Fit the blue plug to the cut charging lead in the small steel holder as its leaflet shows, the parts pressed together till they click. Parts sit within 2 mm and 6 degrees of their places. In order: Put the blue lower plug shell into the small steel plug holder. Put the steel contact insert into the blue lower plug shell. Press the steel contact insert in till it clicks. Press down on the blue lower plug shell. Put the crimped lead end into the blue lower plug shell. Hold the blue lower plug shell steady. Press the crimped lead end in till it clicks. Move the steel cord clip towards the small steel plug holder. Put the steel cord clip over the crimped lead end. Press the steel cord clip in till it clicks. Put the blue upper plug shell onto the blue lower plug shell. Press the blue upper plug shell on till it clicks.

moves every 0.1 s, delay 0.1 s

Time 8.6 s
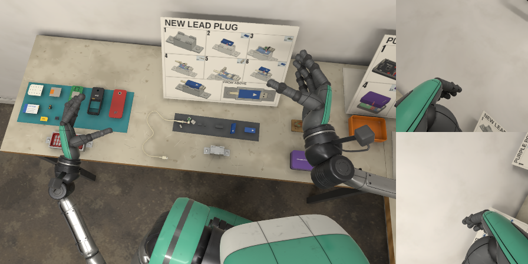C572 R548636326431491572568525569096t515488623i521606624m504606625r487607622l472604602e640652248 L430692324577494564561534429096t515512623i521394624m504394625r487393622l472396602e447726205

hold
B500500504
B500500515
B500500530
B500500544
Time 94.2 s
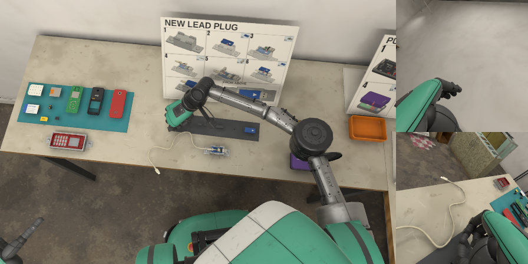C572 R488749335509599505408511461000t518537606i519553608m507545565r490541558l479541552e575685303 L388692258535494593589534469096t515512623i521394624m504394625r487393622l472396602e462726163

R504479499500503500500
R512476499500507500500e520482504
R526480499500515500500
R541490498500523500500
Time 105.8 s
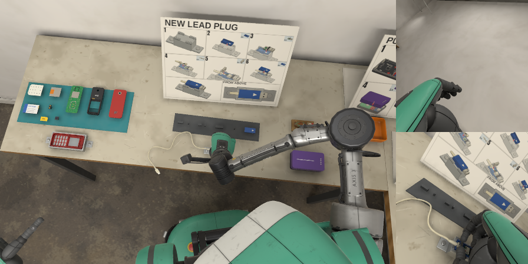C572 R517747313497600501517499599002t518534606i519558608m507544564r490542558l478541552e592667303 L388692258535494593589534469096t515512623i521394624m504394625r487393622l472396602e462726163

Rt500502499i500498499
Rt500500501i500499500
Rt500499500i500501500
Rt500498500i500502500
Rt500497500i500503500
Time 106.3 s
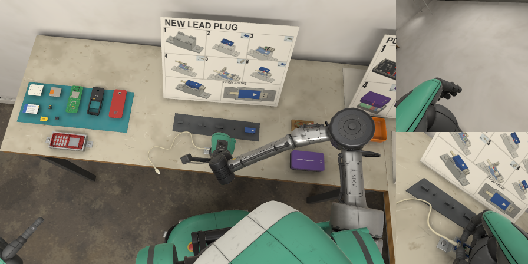C572 R517747313497600501517499599003t518533607i519558608m507544564r490542558l478541552e592667303 L388692258535494593589534469096t515512623i521394624m504394625r487393622l472396602e462726163

Rt500497500i500503500
Rt500499500i500503500m500499503r500500502l500500502
Rt500501500m500500506r500498503
R501497500i499501500m500499507r500499506l501498505
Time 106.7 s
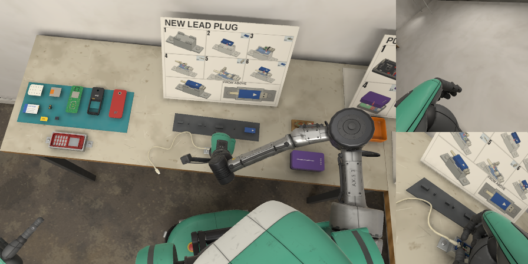C572 R517748313497600501517499599007t518530606i519562608m507544566r490541558l478541553e592667303 L388692258535494593589534469096t515512623i521394624m504394625r487393622l472396602e462726163

R502493500500499500500m500500506
R503490499500497499500r500500504l500499504
R506490498499496498500m500500502l500500502
R506492498499496498500r500500502l500500502
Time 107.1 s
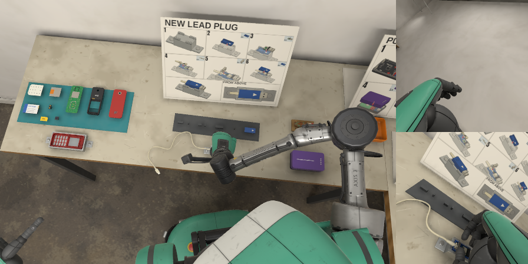C572 R518745313498600501514499599006t518532607i518562608m507543573r490540564l478539558e594665303 L388692258535494593589534469096t515512623i521394624m504394625r487393622l472396602e462726163

Rm499500501
hold
hold
R498501506500500499500
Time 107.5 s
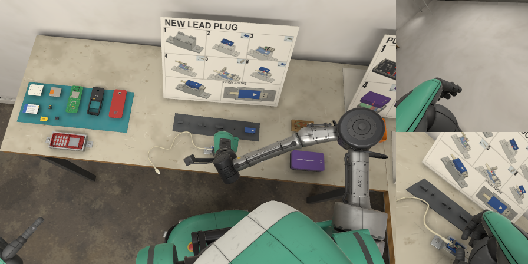C572 R519743312499600500511500599006t518532607i518562608m506543574r490540566l479539559e595664302 L388692258535494593589534469096t515512623i521394624m504394625r487393622l472396602e462726163

R496503510
R495505510
R497505507
R498504504500501500500
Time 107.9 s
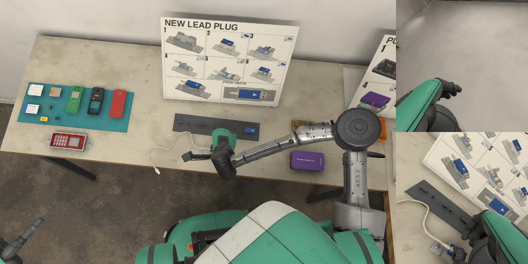C572 R517745316500600500511500599006t518532607i518562608m506543574r490540566l479539559e594666303 L388692258535494593589534469096t515512623i521394624m504394625r487393622l472396602e462726163

R499504501
R500505500
R501506500
R500506500e496500500
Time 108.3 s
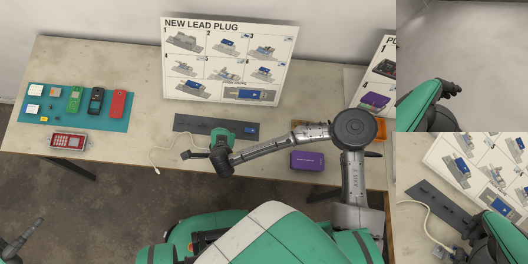C572 R517747316500600500512500599006t518532607i518562608m506543574r490540566l479539559e593667303 L388692258535494593589534469096t515512623i521394624m504394625r487393622l472396602e462726163

R501508500
R501510501t500499501
R501511501t500499502
Rt500498503
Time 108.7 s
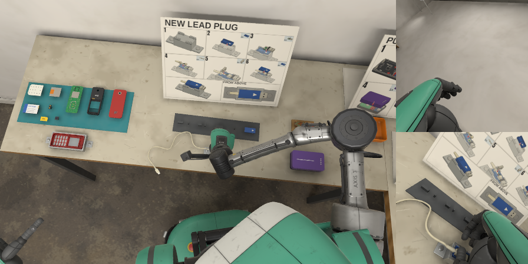C572 R517748316500600500512500599005t517533604i518562608m506543574r490540566l479539559e592667303 L388692257535494593589534469096t515512623i521394624m504394625r487393622l472396602e462726163

Rt501497505
hold
R502509502
R502508502t501496506
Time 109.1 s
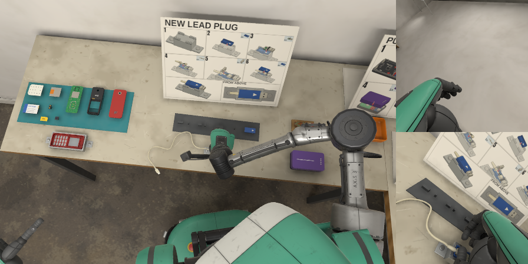C572 R517748316499600500512500599004t517534603i518562608m506543574r490540566l479539559e593667303 L388692257535494593589534469096t515512623i521394624m504394625r487393622l472396602e462726163

R502503502t501495506
R502497501t501495507
R502493498
R503490494t501496504
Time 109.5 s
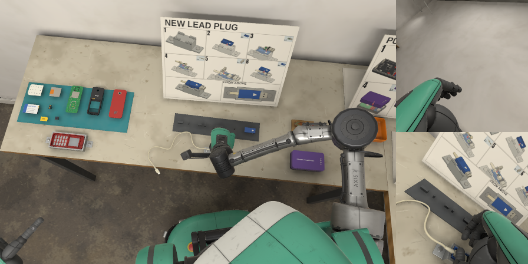C572 R517746316500600499512501599007t518531609i518562608m506543574r490540566l479539559e593666303 L388692258535494593589534469096t515512623i521394624m504394625r487393622l472396602e462726163

R504490491
R505492489t500501498
R504497492t499503496
hold
